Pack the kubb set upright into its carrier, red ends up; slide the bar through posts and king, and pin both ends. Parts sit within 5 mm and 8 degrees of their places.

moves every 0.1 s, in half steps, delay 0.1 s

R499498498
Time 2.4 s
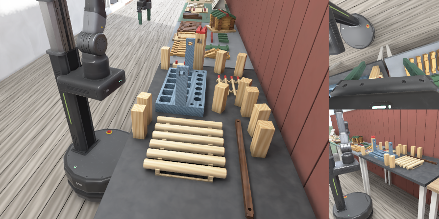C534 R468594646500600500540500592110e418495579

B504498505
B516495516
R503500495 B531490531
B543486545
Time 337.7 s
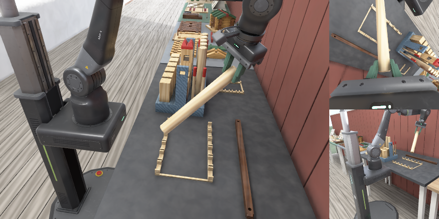C534 R546570408498593538445468577033e467501435

R491450601519478475500
R491446601519478475500
R491444603519478475500
R491442603519478475500
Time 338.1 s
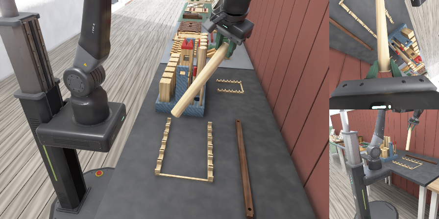C534 R545558432509585552425472560033e456496442

R491438601517478475500
R491436601517478475500
R491434599519478477500
R493434598519478477500
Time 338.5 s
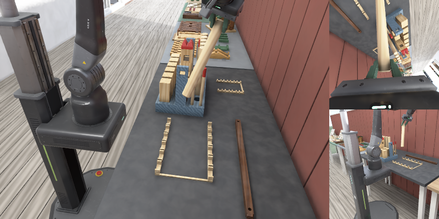C534 R543547451514576563413479545033e446493447

R493432596517478477500
R493432596517480477500
R493434596517482477500
R493442594515482479500
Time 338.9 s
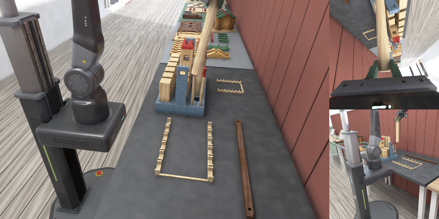C534 R542533472516565574405490529033e440492450

R494462586513484483500
R496488572511488487500
R496520548506494492500
R497548526
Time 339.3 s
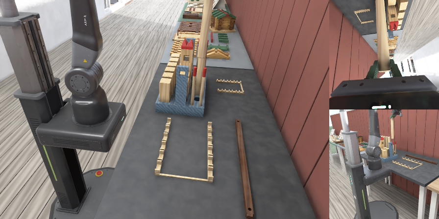C534 R541528490515556581402500518033e438492452

R499578510
R500598502
R500608498
R498610498
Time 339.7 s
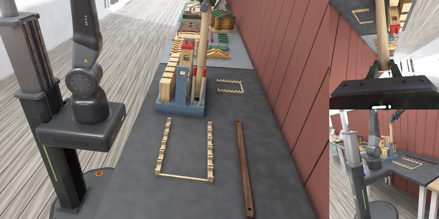C534 R541548492515556581402500518033e441492452

R498610498
R498606498
R498592498
R498574498
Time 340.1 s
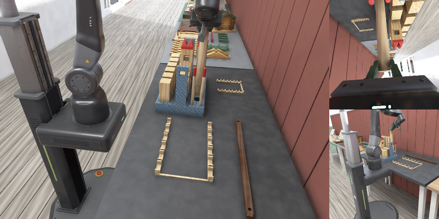C534 R541568492515556581402500518033e449494452

R498548498
R498528500
R496512500500500500500
hold
